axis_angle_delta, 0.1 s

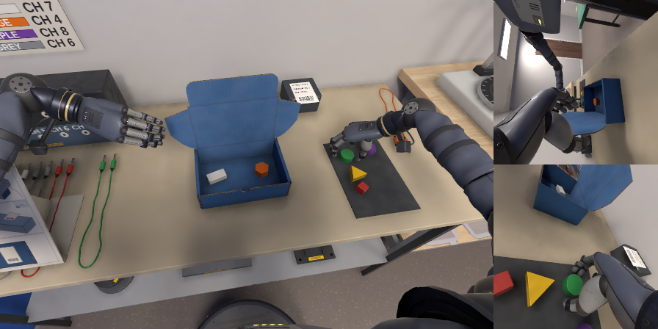R 541 -397 19, 0 0 -100, 50 87 0, 55, tips 15 12 125, 24 81 125, 6 82 125, -10 40 66, -21 39 60. L 546 160 199, 39 -60 -69, 74 65 -15, 65, tips 15 -7 124, 21 -87 126, 4 -87 126, -13 -87 122, -28 -89 109. Camera 122 -11 616, 58 -9 -81, -15 -99 0

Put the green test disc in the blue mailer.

right position: 0.0 -0.1 -0.1; rotation: 0.21 0.83 -0.52 0.1; gripper: 4.7; thumb: 0.0 0.6 0.0; index: 0.0 -0.4 0.0; middle: 0.0 -0.4 0.0; ring: 0.0 0.0 0.0; little: 0.0 0.0 0.0
left position: 0.0 0.0 0.0; gripper: 6.5; thumb: 0.0 0.0 0.0; index: 0.0 0.0 0.0; middle: 0.0 0.0 0.0; ring: 0.0 0.0 0.0; little: 0.0 0.0 0.0
